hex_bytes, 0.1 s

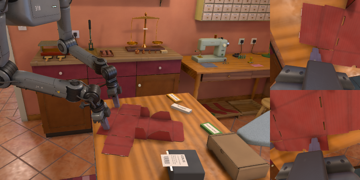R -128 601 871, 24 95 19, -16 23 -96, 0. L -92 603 1098, 20 98 -2, -16 1 -99, 0. Base. Camera 624, 1 42 91, 100 -2 0

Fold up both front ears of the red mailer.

800800800800800800FFF81482D788800800800FFF800800800
